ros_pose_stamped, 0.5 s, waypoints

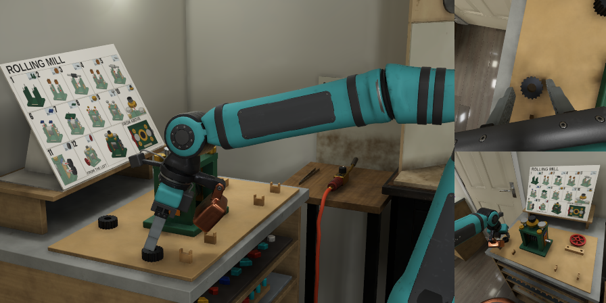R 512 31 53, 34 11 -93, 31 -95 0, 54. Camera -54 1172 576, 33 -91 -27, -94 -34 0
pose: {position: {x: 0.5118, y: 0.0313, z: 0.0533}, orientation: {x: -0.971, y: -0.152, z: -0.180, w: 0.029}}
gripper: {position: 0.0537}

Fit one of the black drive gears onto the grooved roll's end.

pose: {position: {x: 0.5118, y: 0.0306, z: 0.0260}, orientation: {x: -0.971, y: -0.152, z: -0.180, w: 0.029}}
